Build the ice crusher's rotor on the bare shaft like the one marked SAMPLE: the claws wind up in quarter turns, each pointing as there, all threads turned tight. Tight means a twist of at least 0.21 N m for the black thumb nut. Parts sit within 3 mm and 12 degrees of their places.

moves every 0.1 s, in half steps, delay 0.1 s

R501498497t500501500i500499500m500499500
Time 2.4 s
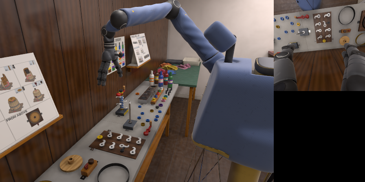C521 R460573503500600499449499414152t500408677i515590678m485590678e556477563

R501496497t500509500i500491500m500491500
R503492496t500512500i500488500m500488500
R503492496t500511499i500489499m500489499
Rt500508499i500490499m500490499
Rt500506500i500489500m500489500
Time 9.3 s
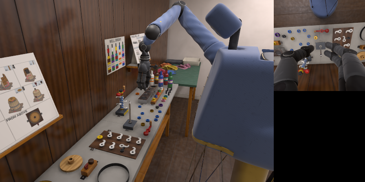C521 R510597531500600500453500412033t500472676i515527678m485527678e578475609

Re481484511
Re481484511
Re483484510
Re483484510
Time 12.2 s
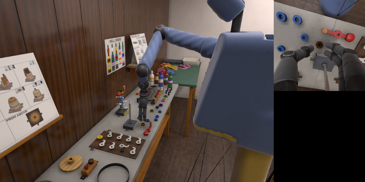C521 R509664543500600500481500402033t500472676i515527678m485527678e548515622

hold
R500498496500498500500
hold
hold
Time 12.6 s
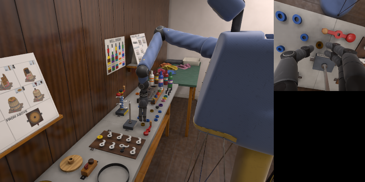C521 R508665543500600500481500402033t500472676i515527678m485527678e548517623

hold
hold
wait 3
R496510500500490500500
R494524501500480500500
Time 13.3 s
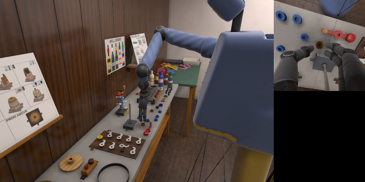C521 R508664543500600500481500402033t500472676i515527678m485527678e548517623

R494534501500476500500
R497534499500478500500
R499530498
R501524497501496502500
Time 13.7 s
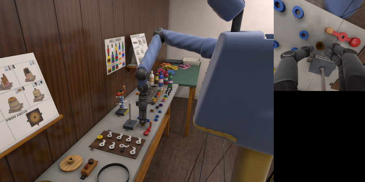C521 R507671543500600500496500400033t500472676i515527678m485527678e546522622

R501520497
R503518496e504530509
R501510497e507528510
R501504497e506516508
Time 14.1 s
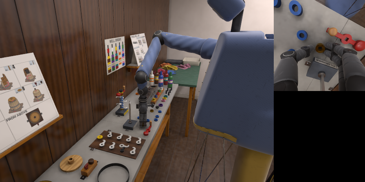C521 R507676543500600500498500400032t500471676i515526678m485526678e546526622

Rt500504500i500496500m500496500
hold
hold
Rt500504500i500496500m500496500
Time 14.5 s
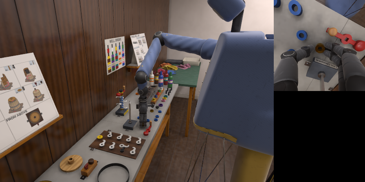C521 R507676543500600500498500400029t500473676i515524678m485524678e546528623

Rt500504500i500496500m500496500
Rt500505500m500496500
Ri500496500m500496500
Rt500502499i500499500m500499500
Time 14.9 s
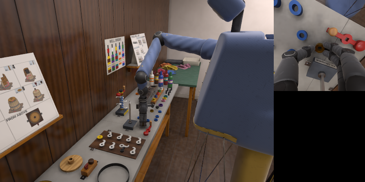C521 R507676544500600501498501400024t500475677i515521678m485521678e546527623

Rt500504498i500498499m500498499
Rt500507497i500496498m500496498
Rt500508498
hold
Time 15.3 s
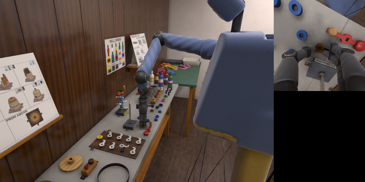C521 R507676543500600500498500400021t500476676i515520677m485520677e546528623

hold
R501494497i500496499
R501484497
R501470497
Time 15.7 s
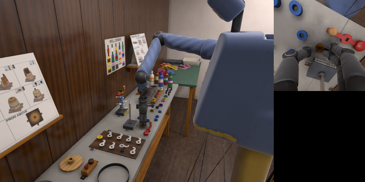C521 R507675544500600500498500400020t500477676i515520677m485519677e546527623

R500458496
R498436496e515454504
R494414496e518436500
R485394496e522424499
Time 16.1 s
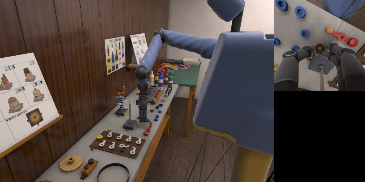C521 R507665543499600500498500400020t500477676i515520677m485520677e548522623

R479384492e522424494
R474380492e524418491
R472380491e525420488
R467384491e522426485
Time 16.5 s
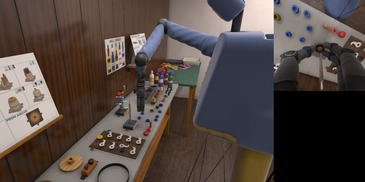C521 R502641542499600500498500400020t500477676i515520677m485520677e553504622

R460390490e516434482
R452412487e502452477
R447438485e490470474
R438470485e472490469
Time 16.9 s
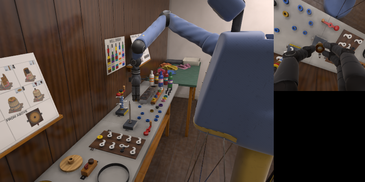C521 R493621541500600500498500400020t500477676i515520677m485520677e556490618

R433494485
R442506485
R459506488
R481502493
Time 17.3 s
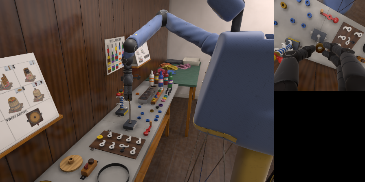C521 R481620538500600500498500400020t500477676i515520677m485520677e549489612

hold
hold
hold
hold
